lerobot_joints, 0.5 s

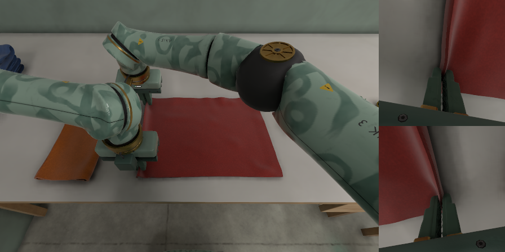R joints 103 -19 -100 45 -121 91 39, 589 134 824, 19 1 -98, 0 100 1, 4. L joints 103 37 -99 134 113 -102 129, 371 122 823, 0 2 -100, 0 -100 -2, 4. Torso joints 204. Base. Head 0 54. Camera 202 1 1226, 58 0 -81, 0 -100 0
{"right_j1.pos": 102.9, "right_j2.pos": -18.9, "right_j3.pos": -100.3, "right_j4.pos": 45.4, "right_j5.pos": -121.4, "right_j6.pos": 91.1, "right_j7.pos": 38.8, "right_grip.pos": 4, "left_j1.pos": 102.9, "left_j2.pos": 36.7, "left_j3.pos": -99.2, "left_j4.pos": 133.5, "left_j5.pos": 113.4, "left_j6.pos": -101.9, "left_j7.pos": 128.9, "left_grip.pos": 4, "t1.pos": 203.9, "forward.pos": 0.0, "left.pos": 0.0, "turn_left.pos": 0.0, "pan.pos": -0.1, "tilt.pos": 54.3}

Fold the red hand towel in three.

{"right_j1.pos": 108.4, "right_j2.pos": -5.6, "right_j3.pos": -94.5, "right_j4.pos": 63.4, "right_j5.pos": -119.0, "right_j6.pos": 90.9, "right_j7.pos": 42.0, "right_grip.pos": 2, "left_j1.pos": 116.2, "left_j2.pos": 25.6, "left_j3.pos": -99.5, "left_j4.pos": 129.0, "left_j5.pos": 129.9, "left_j6.pos": -106.0, "left_j7.pos": 135.3, "left_grip.pos": 3, "t1.pos": 204.3, "forward.pos": 0.0, "left.pos": 0.0, "turn_left.pos": 0.0, "pan.pos": -0.1, "tilt.pos": 54.4}
